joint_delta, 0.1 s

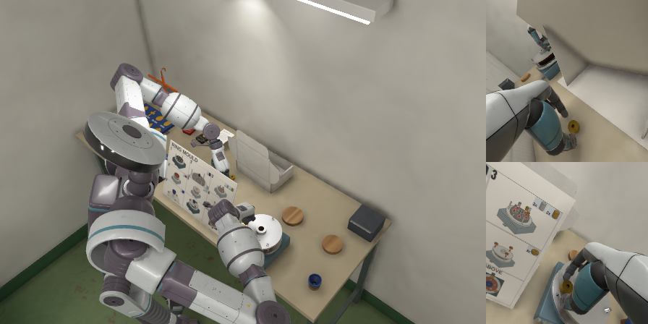R joints 83 27 -96 136 27 -81 72, 402 126 937, 0 2 -100, 77 64 1, 16, tips 17 32 153, 29 83 155, 9 55 88. L joints 99 106 -120 120 115 -37 -78, 315 476 845, 0 0 -100, -42 91 0, 25, tips 21 -26 153, 22 -89 155, 9 -54 93. Torso joints 518. Base. Camera 388 -939 2440, 2 69 -72, 100 -7 -4

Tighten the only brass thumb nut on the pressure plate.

R500500500500500500500488t485509500i514491500m500500499 L500500500500500500500501t500500500i500500500m500500500 B500500500
